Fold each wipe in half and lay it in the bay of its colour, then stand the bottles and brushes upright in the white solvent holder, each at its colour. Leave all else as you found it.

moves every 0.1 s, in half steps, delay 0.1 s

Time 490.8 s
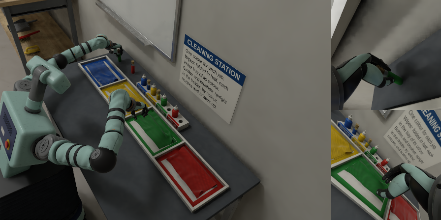C543 R484727477505600504580494559027t513519604i518559605m503559605e458695386 L433754653514598517439522424015t513475604i518448605m503447605e353729585

hold
hold
L497480496
L496464493
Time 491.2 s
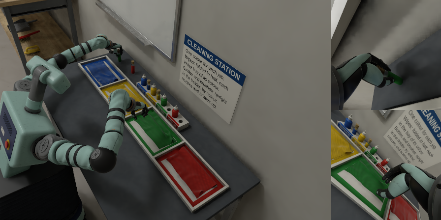C543 R484727477505600504580494559027t513519604i518559605m503559605e458695386 L433754653514598517439522424015t513476604i517448605m503448605e353729585

L493450483
L488444472500502500500
L486448450500506500500
L490458429500510500500
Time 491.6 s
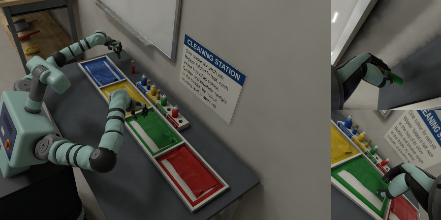C543 R484727477505600504580494559027t513519604i518559605m503559605e458695386 L432744650514597517439522424015t513476604i517448605m503448605e351726586

L502472416498512500500
L515484409498514500500
L525490409498514500500
L529492413496512503500
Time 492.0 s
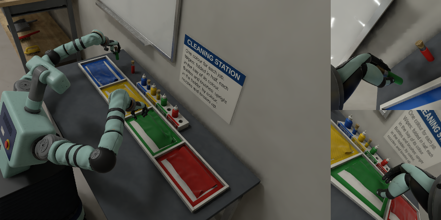C543 R483727477505600504580494559027t513519604i518559605m503559605e458695386 L433738633516597517432523430015t513476604i517448605m503448605e343725587

L535494411496512503500e524494495
L540494413498512500500
L542494416498512500500
L545496420498512502500
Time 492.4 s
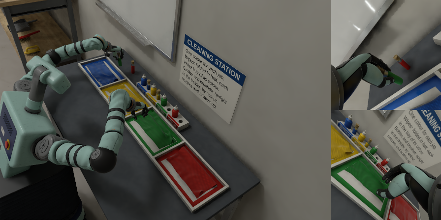C543 R484727477505600504580494559027t513519604i518559605m503559605e458695386 L441738614516598514426521436015t513476604i517448605m503448605e346724587

L545496420498514502500
L547496419498514500500
L548498421498512500500
L548496421498512500500
